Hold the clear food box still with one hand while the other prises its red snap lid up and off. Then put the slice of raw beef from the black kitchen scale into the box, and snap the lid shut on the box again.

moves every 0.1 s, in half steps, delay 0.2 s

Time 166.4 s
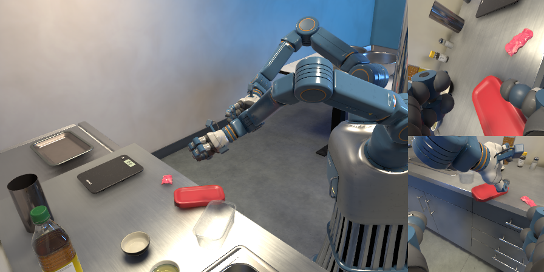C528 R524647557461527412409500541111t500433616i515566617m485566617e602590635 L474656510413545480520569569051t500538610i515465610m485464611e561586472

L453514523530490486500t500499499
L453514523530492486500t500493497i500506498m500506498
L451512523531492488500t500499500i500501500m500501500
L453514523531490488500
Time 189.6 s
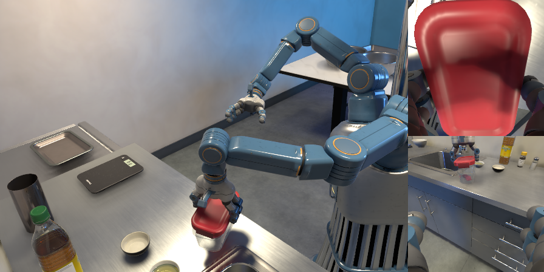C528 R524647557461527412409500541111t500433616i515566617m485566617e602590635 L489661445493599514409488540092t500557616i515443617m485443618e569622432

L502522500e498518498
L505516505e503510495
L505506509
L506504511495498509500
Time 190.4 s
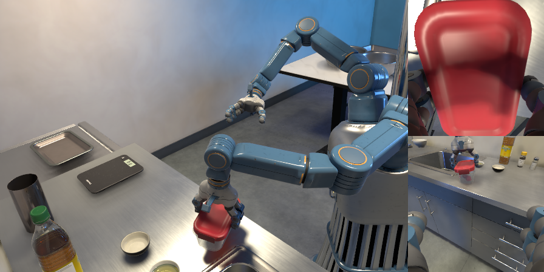C528 R524647557461527412409500541111t500433616i515566617m485566617e602590635 L490667447486598511410483539092t500557616i515443617m485443618e573627427

L489506506492500489500
L489510506491500481500
L492512503489500479500
L496512503492500483500
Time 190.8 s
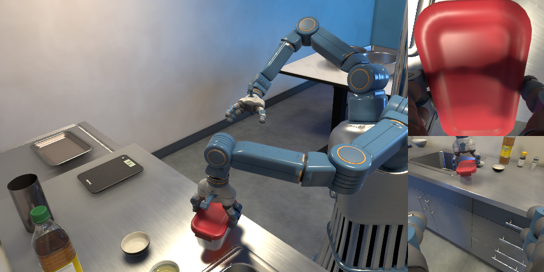C528 R524647557461527412409500541111t500433616i515566617m485566617e602590635 L488668448489599506409488540092t500557616i515443617m485443618e568625433

L498512502495500491500
L500512500497500496500
L502514500
L502516500
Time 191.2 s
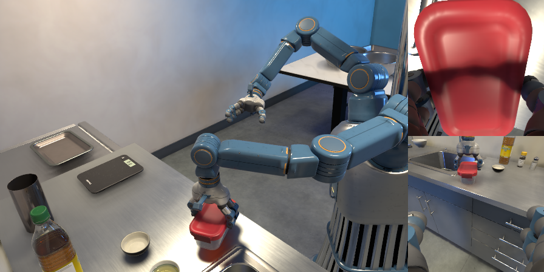C528 R524647557461527412409500541111t500433616i515566617m485566617e602590635 L487670449500600500409500541091t500558616i515444617m485443617e563624440

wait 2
L502520498
L502524498
L502528498
L502532498
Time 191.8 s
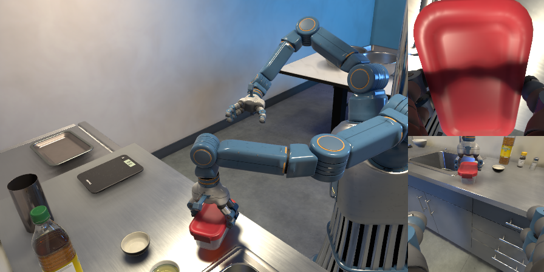C528 R524647557461526412409500541111t500433616i515566617m485566617e602590635 L487670449500600500409500541092t500558616i516444617m485443617e563624440

L502536498
L502538498
L502538498
hold
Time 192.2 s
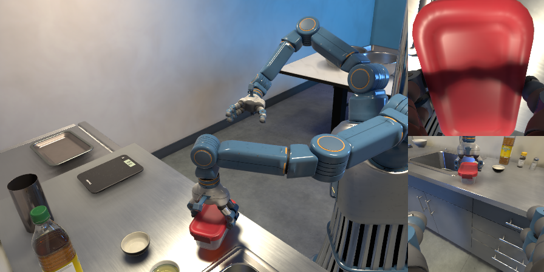C528 R524647557461526412409500541111t500433616i515566617m485566617e602590635 L487671449500600500409500541092t500558616i516444617m485443617e563625440

hold
L502524498
L502510498
L502494498
L502476498502498500500
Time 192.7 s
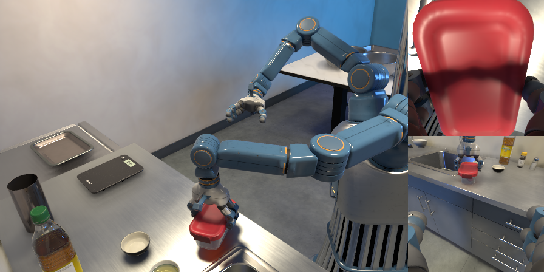C528 R524647557461526412409500541111t500433616i515566617m485566617e602590635 L487671449500600500409501541092t500557616i516443617m485443617e563624440

L499458504502490502500
L496452513500480502500
L492468517500472500500
L489488520500466500500
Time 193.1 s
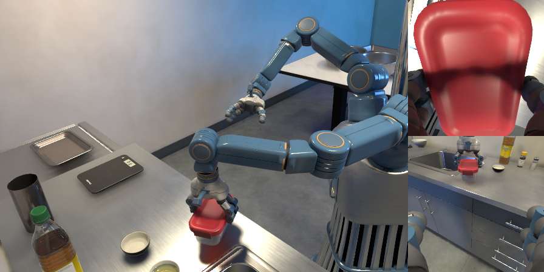C528 R524647557461527412409500541111t500433616i515566617m485566617e602590635 L486664450500600500406500533092t500557616i515443617m485443617e562621441

L491498519500462500500
L491498521500462500500
L491498521500464500500
L491498521500464500500e487506522
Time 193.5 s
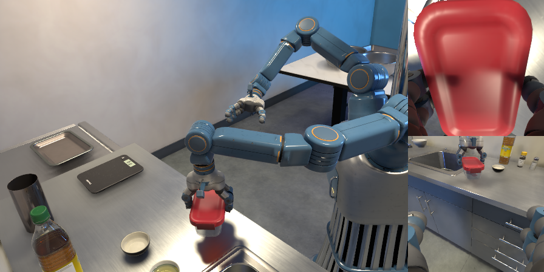C528 R524647557461527412409500541111t500433616i515566617m485566617e602590635 L484662454500600501400500505092t500557616i515443617m485443617e560619445

L491500521500462500500
L491500521500464500500
L491498519498464500500
L491498521498464500500
